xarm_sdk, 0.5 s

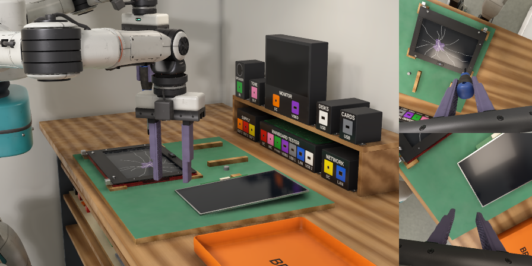R 395 -331 98, 0 0 -100, 82 -57 0, 50. L 447 130 222, 0 0 -100, -57 82 0, 31. Base. Camera 112 -1463 489, 28 93 -25, 96 -29 -2
right.set_servo_cartesian([394.6, -330.7, 98.3, -179.9, -0.2, 55.4])
right.set_gripper_position(334)
left.set_servo_cartesian([446.9, 130.2, 221.9, 179.8, -0.2, -145.4])
left.set_gripper_position(206)
base.move(0.0, 0.0, 0.0)

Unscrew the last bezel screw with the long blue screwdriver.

right.set_servo_cartesian([394.4, -330.8, 98.0, -179.9, -0.2, 55.4])
left.set_servo_cartesian([476.9, 134.0, 224.5, 180.0, 0.2, -185.0])
left.set_gripper_position(3)
base.move(0.1, 0.0, 0.0)
